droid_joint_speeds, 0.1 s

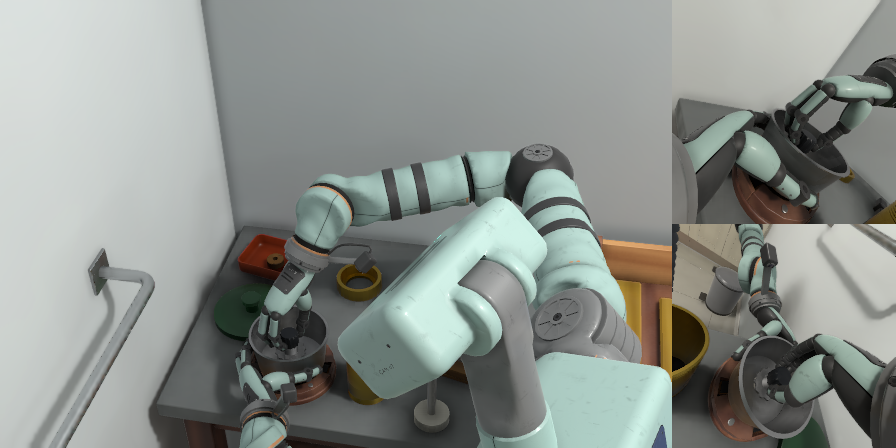R joints 73 83 -61 101 -82 63 120, 532 -261 73, -1 -1 -100, 35 94 -1, 20, tips 12 23 104, 18 56 105, 4 56 105. L joints 62 7 -57 77 2 -20 135, 530 -246 49, -8 -98 -17, -100 8 0, 81, tips 12 12 102, 17 -100 98, 3 -98 101. Torso joints 145. Base. Camera -81 553 1072, 42 -66 -62, -86 -50 -5

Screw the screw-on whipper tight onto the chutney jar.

[-0.02, 0.10, -0.02, 0.20, -0.24, -0.26, 0.71, 0.74, 0.000, 0.000, 0.000, 0.001, 0.022, 0.001, 0.000, 0.024, 0.000, 0.00, 0.00, 0.00, 0.00, 0.00, 0.00, 0.00, 0.00, 0.000, 0.000, 0.000, 0.000, 0.000, 0.000, 0.000, 0.000, 0.000, 0.000, 0.000, 0.000, 0.00]
